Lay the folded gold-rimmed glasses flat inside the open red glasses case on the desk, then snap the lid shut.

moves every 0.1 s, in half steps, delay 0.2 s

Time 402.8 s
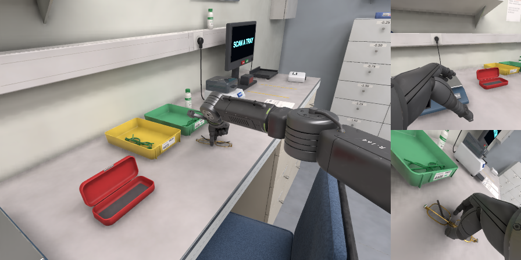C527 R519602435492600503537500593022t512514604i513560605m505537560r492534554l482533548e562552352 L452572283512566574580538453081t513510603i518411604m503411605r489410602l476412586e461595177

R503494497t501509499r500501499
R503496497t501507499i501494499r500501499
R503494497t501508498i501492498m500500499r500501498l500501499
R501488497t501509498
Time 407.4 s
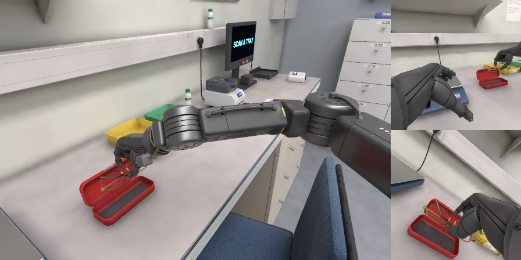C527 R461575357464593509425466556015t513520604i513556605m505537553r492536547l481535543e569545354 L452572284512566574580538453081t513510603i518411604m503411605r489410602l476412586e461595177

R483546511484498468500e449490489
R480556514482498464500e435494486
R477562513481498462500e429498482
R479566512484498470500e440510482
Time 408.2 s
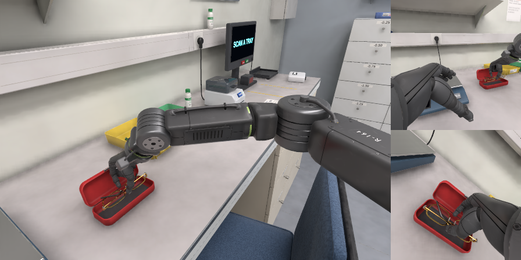C527 R456592360494600493418499557015t513520604i513556605m505537553r492536547l481535543e555545351 L452573284512566574580538453081t513510603i518411604m503411605r489410602l476412586e461595177

R500530500
R502522499
hold
hold
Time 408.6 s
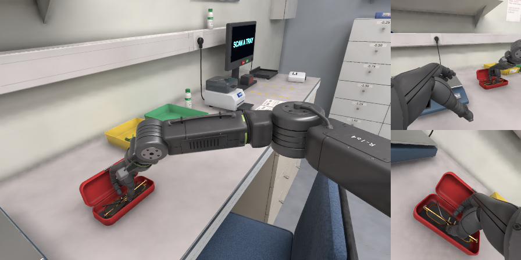C527 R456598361495600493418500557015t513520604i513556605m505537553r492536547l481535543e553548350 L452572284512566574580538453081t513510603i518411604m503411605r489410602l476412586e461595177

hold
Rt501515496i502486496
Rt500511497i501490497m500500502r500499501l500499501
R501496497t500504499i500498499m500500505r500499505l500499503
Rt500499500i499504500m500501506r500497506l500499504
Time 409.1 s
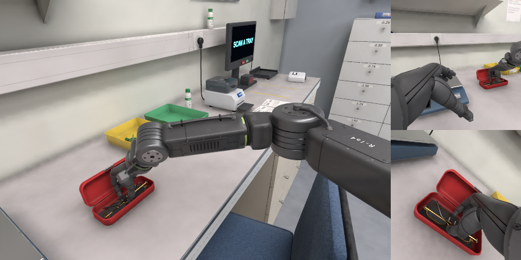C527 R456599361495600493418500557015t513520604i513556605m505537553r492536547l481535543e553549350 L452572284512566574580538453081t513510603i518411604m503411605r489410602l476412586e461595177

Rt500498500i499505500m500500505r500499506l501498505
Ri499504501m500501503l501499504
R502498499m500500502r500501503
Ri500502501
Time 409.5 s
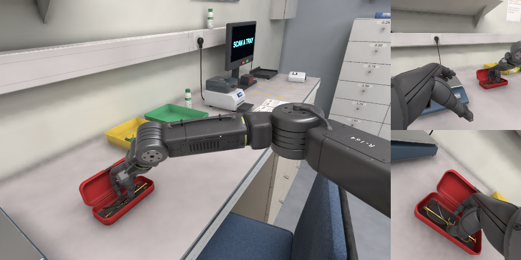C527 R455599361495600493418500557016t513520604i513559605m505538559r492533553l482534547e553549350 L452572284512566574580538453081t513510603i518411604m503411605r489410602l476412586e461595177

R502496499i500502500
R502494499t500498501m500500501
R502490499t499497501
R501478497501500502500
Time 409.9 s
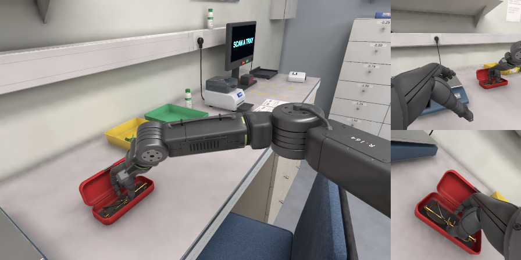C527 R455599361495600493418500557017t513519604i513560605m505537561r492534556l482533550e553549350 L452572284512566574580538453081t513510603i518411604m503411605r489410602l476412586e461595177

R505464496503500503500m500499501
R512450491509502512500t500501500i500499500
R519442488513502518500
R520430486515504522500e541478512
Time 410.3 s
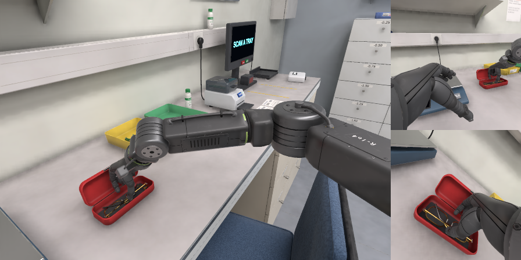C527 R456595361493600494418498557020t512517605i513562605m505537562r492534556l482533550e554548350 L452572284512566574580538453081t513510603i518411604m503411605r489410602l476412586e461595177

R517422489515502522500e536474510
R510428492513502517500
R505440496509502512500
R501462497
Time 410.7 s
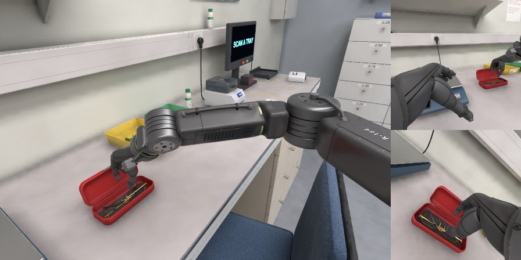C527 R458584359482598502420484558018t512518605i513561605m505536562r492534556l482533550e560544352 L452572284512566574580538453081t513510603i518411604m503411605r489410602l476412586e461595177

hold
hold
hold
hold
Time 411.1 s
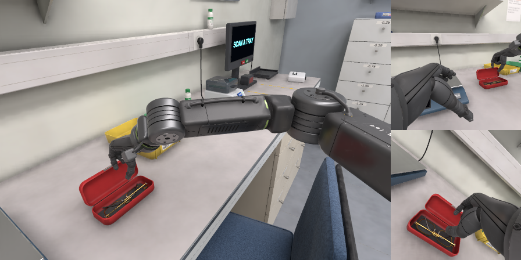C527 R458578359478597505421479558018t512518605i513561605m505536562r492534556l482533550e562542352 L452573284512566574580538453081t513510603i518411604m503411605r489410602l476412586e461595177

R486498508499500498500t500495500i500505500
R469498520496500495500t500490500i500510500
R453502533
R446508538
R448518537
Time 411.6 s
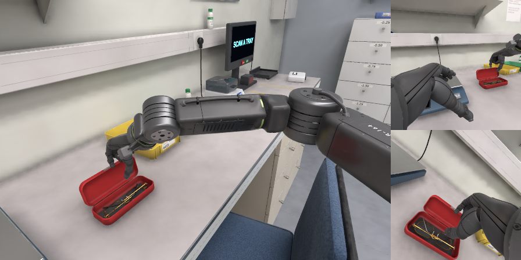C527 R455578361480598504421481558028t512512605i513567605m505536562r492534556l482533550e560542352 L452572284512566574580538453081t513510603i518411604m503411605r489410602l476412586e461595177

R456524531502500499500
R475532518
R495534504e492510495
R515522488499500503500
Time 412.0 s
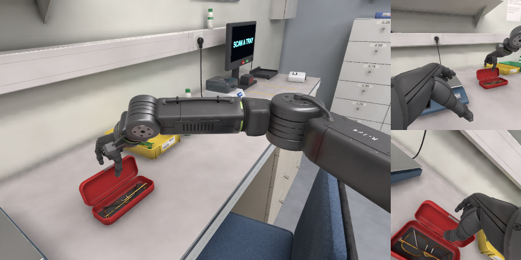C527 R447581367481598503420483558033t512508605i513571605m505536562r492534556l482533550e551543349 L452572284512566574580538453081t513510603i518411604m503411605r489410602l476412586e461595177

R529506480498500505500
R536494476495500508500
R538490475495500508500
R541492474493500509500
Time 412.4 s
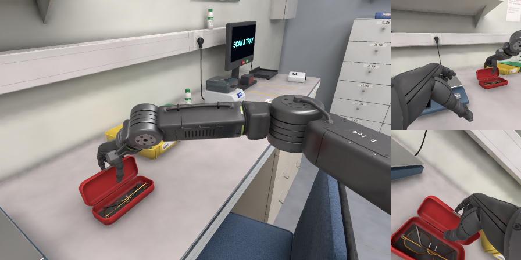C527 R448584366480598503421482558033t512508605i513571605m505536562r492534556l482533550e551544349 L452572284512566574580538453081t513510603i518411604m503411605r489410602l476412586e461595177

R543496471492500512500
R546504470490500512500
R547512467488500513500
R547524467488502513500
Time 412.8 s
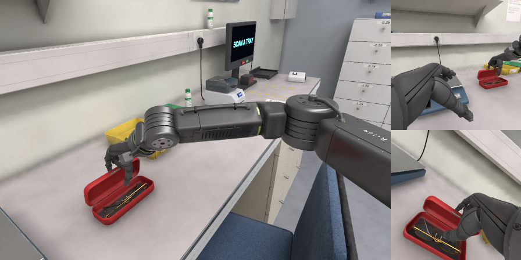C527 R455583362474597499422480559033t512508605i513571605m505536562r492534556l482533550e559545352 L452572284512566574580538453081t513510603i518411604m503411605r489410602l476412586e461595177

R546532468487502516500
R541540472487502516500
R534542476489500515500
R524538484492500512500e530518501
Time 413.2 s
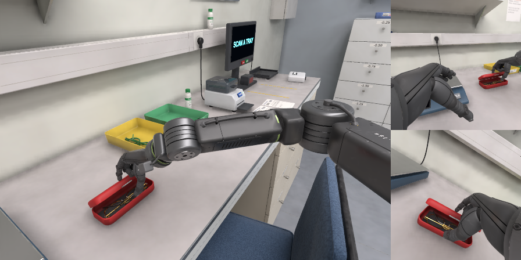C527 R462587356466594493424477561033t512508605i513571605m505536562r492534556l482533550e569549354 L452572284512566574580538453081t513510603i518411604m503411605r489410602l476412586e461595177

R515532490494500507500
hold
R503504497
R505482496
